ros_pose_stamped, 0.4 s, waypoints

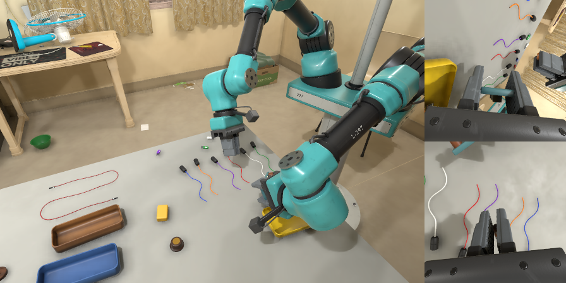R 761 -27 94, 22 47 -86, 95 10 30, 9. L 791 114 63, -18 -79 -58, -4 -59 81, 33. Camera 1196 367 573, -54 -59 -60, -73 68 -1
right_pose: {position: {x: 0.7609, y: -0.0270, z: 0.0942}, orientation: {x: -0.618, y: -0.739, z: -0.260, w: 0.070}}
right_gripper: {position: 0.0087}
left_pose: {position: {x: 0.7915, y: 0.1141, z: 0.0633}, orientation: {x: 0.888, y: -0.057, z: -0.070, w: 0.452}}
left_gripper: {position: 0.0333}

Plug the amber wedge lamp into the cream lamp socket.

right_pose: {position: {x: 0.7246, y: 0.0594, z: 0.0855}, orientation: {x: -0.466, y: -0.811, z: -0.342, w: 0.092}}
right_gripper: {position: 0.0000}
left_pose: {position: {x: 0.7994, y: 0.0815, z: 0.0421}, orientation: {x: 0.870, y: -0.052, z: -0.048, w: 0.487}}
left_gripper: {position: 0.0004}
